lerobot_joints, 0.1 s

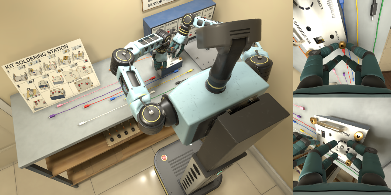R joints 73 39 -76 74 106 -81 104, 530 -140 93, -14 48 -87, 25 -83 -50, 23, tips 19 -19 131, 19 19 131, -19 20 131, -19 -19 131. L joints 97 5 -108 76 -81 79 -122, 479 -13 88, 2 8 -100, -98 19 0, 15, tips 19 16 131, 19 -15 131, -19 -7 131, -19 7 131. Torso joints 667. Base. Camera -211 353 963, 51 -20 -84, -43 -90 -5
{"right_j1.pos": 72.9, "right_j2.pos": 39.2, "right_j3.pos": -76.0, "right_j4.pos": 73.6, "right_j5.pos": 105.6, "right_j6.pos": -81.0, "right_j7.pos": 103.6, "right_grip.pos": 20, "right_thumb_x.pos": 18.5, "right_thumb_y.pos": -19.3, "right_thumb_z.pos": 131.4, "right_index_x.pos": 18.6, "right_index_y.pos": 19.4, "right_index_z.pos": 131.3, "right_middle_x.pos": -18.6, "right_middle_y.pos": 19.5, "right_middle_z.pos": 131.0, "right_ring_x.pos": -18.6, "right_ring_y.pos": -19.3, "right_ring_z.pos": 131.2, "left_j1.pos": 97.0, "left_j2.pos": 5.1, "left_j3.pos": -108.0, "left_j4.pos": 76.4, "left_j5.pos": -81.3, "left_j6.pos": 79.0, "left_j7.pos": -121.8, "left_grip.pos": 13, "left_thumb_x.pos": 18.9, "left_thumb_y.pos": 15.7, "left_thumb_z.pos": 130.7, "left_index_x.pos": 18.6, "left_index_y.pos": -15.3, "left_index_z.pos": 130.7, "left_middle_x.pos": -18.6, "left_middle_y.pos": -7.1, "left_middle_z.pos": 131.2, "left_ring_x.pos": -18.6, "left_ring_y.pos": 7.2, "left_ring_z.pos": 130.9, "t1.pos": 667.4, "forward.pos": 0.0, "left.pos": 0.0, "turn_left.pos": 0.0}

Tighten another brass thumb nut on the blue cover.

{"right_j1.pos": 71.9, "right_j2.pos": 38.4, "right_j3.pos": -76.4, "right_j4.pos": 71.9, "right_j5.pos": 105.6, "right_j6.pos": -80.6, "right_j7.pos": 102.0, "right_grip.pos": 40, "right_thumb_x.pos": 18.5, "right_thumb_y.pos": -19.3, "right_thumb_z.pos": 131.4, "right_index_x.pos": 18.6, "right_index_y.pos": 41.8, "right_index_z.pos": 135.0, "right_middle_x.pos": -18.6, "right_middle_y.pos": 45.4, "right_middle_z.pos": 133.5, "right_ring_x.pos": -18.6, "right_ring_y.pos": -18.8, "right_ring_z.pos": 131.3, "left_j1.pos": 97.0, "left_j2.pos": 4.7, "left_j3.pos": -108.0, "left_j4.pos": 75.6, "left_j5.pos": -80.2, "left_j6.pos": 79.6, "left_j7.pos": -110.7, "left_grip.pos": 22, "left_thumb_x.pos": 18.9, "left_thumb_y.pos": 21.2, "left_thumb_z.pos": 130.7, "left_index_x.pos": 18.6, "left_index_y.pos": -20.9, "left_index_z.pos": 130.7, "left_middle_x.pos": -18.6, "left_middle_y.pos": -15.1, "left_middle_z.pos": 131.2, "left_ring_x.pos": -18.6, "left_ring_y.pos": 15.2, "left_ring_z.pos": 130.9, "t1.pos": 666.3, "forward.pos": 0.0, "left.pos": 0.1, "turn_left.pos": 0.0}
